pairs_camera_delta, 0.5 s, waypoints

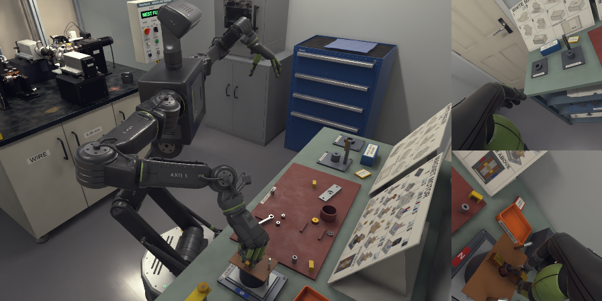R 59 279 805, -14 94 33, 83 29 -48, 1, tips 16 35 125, 16 58 126, 7 44 67, -10 42 60, -21 41 54. L 171 -338 1412, 1 85 53, -99 -7 13, 96, tips 15 12 123, 21 -106 124, 4 -106 125, -13 -107 122, -28 -104 102. Base. Camera 775, -1 -85 -53

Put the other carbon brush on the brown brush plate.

R: position x=+1 y=+6 z=+5 rotation rx=-6.0 ry=-2.2 rz=+3.2 grip=-1 thumb thumb_x=+1 thumb_y=+6 thumb_z=-2 index index_x=+1 index_y=-6 index_z=-2 middle middle_x=+0 middle_y=+0 middle_z=+0 ring ring_x=+0 ring_y=+0 ring_z=-1 little little_x=+0 little_y=+0 little_z=+0 | L: position x=+1 y=+0 z=+0 thumb thumb_x=+0 thumb_y=+0 thumb_z=+0 | base forward=+0 left=+0 turn_left=+0.0
